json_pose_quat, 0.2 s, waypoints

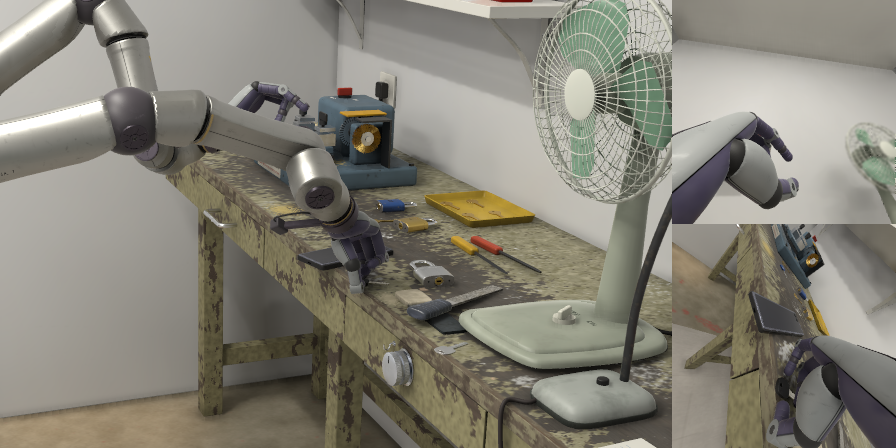R 756 -48 -5, 33 -9 -94, 41 91 6, 15, tips 17 25 114, 26 78 113, 6 37 99, -11 31 88. L 655 109 246, 87 -46 -16, -32 -30 -90, 6, tips 16 -31 136, 24 -71 138, 6 -36 98, -11 -31 88. Camera 415 -1747 608, 16 95 -28, 99 -16 3
{"right": {"position": [0.756, -0.048, -0.005], "rotation": [0.172, 0.212, 0.962, -0.008], "gripper": 0.015, "thumb": [0.017, 0.025, 0.114], "index": [0.026, 0.078, 0.113], "middle": [0.006, 0.037, 0.099], "ring": [-0.011, 0.031, 0.088]}, "left": {"position": [0.655, 0.109, 0.246], "rotation": [0.210, -0.523, 0.553, -0.613], "gripper": 0.006, "thumb": [0.016, -0.031, 0.136], "index": [0.024, -0.071, 0.138], "middle": [0.006, -0.036, 0.098], "ring": [-0.011, -0.031, 0.088]}}

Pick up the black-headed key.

{"right": {"position": [0.756, -0.048, -0.007], "rotation": [0.171, 0.212, 0.962, -0.009], "gripper": 0.011, "thumb": [0.017, 0.029, 0.113], "index": [0.026, 0.074, 0.114], "middle": [0.005, 0.037, 0.098]}, "left": {"position": [0.656, 0.109, 0.246], "middle": [0.005, -0.036, 0.098], "ring": [-0.011, -0.030, 0.088]}}
